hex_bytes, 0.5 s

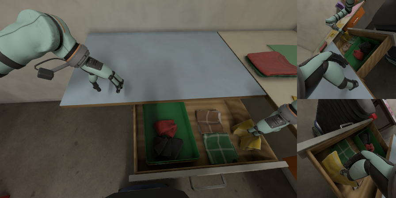R 432 449 168, 29 95 12, -93 31 -20, 0, tips 14 35 103, 17 47 105, 4 47 105. L -127 318 263, 0 100 0, -100 0 1, 51, tips 13 -8 104, 17 -71 105, 4 -71 105. Base. Head -5 38. Camera 567, 2 82 58, 100 -2 0

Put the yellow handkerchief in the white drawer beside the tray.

8458E38608418067EAFFF8008008008008008008008008008008008008008008005EA800800800800800800800800800800800800800800
